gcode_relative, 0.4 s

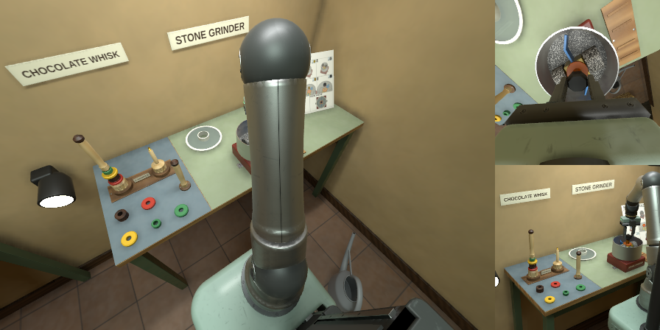R 481 -268 190, 0 0 -100, -41 -91 0, 39. Camera -4 108 699, 52 -35 -78, -55 -83 0

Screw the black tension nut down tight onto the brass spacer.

G91 G1 X0.0 Y0.0 Z0.0 A-0.1 B-0.1 C-0.4 S49.6
